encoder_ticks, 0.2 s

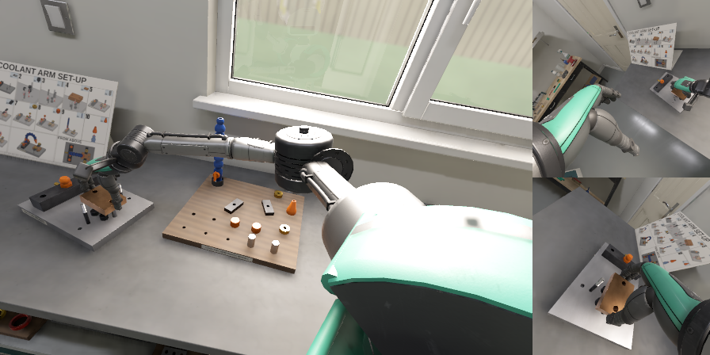R joints 94 47 -94 74 73 -38 22, 702 -242 70, 12 3 -99, 96 25 13, 74, tips 15 1 125, 24 90 126, 6 90 125, -10 43 56, -22 42 51. L joints 122 -4 -49 55 51 -112 45, 557 -39 488, 0 0 -100, -100 0 0, 96, tips 15 12 123, 21 -106 124, 4 -106 125, -13 -107 122, -28 -104 102. Torso joints 199. Base. Head -53 26. Camera 137 -74 487, 45 -72 -53, -79 -60 15
3120,2580,976,2895,2876,1616,2299,74,15,1,125,24,90,126,6,90,125,-10,43,56,-22,42,51,3434,2006,1490,2671,2624,775,2558,96,15,12,123,21,-106,124,4,-106,125,-13,-107,122,-28,-104,102,199,0,0,2048,1441,2348

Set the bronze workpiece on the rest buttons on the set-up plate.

3124,2571,977,2885,2887,1599,2290,59,16,37,122,23,72,125,6,73,123,-10,43,55,-21,41,52,3433,2008,1491,2676,2624,773,2560,96,15,12,123,21,-106,124,4,-106,125,-13,-107,122,-28,-104,102,199,0,0,2048,1441,2347
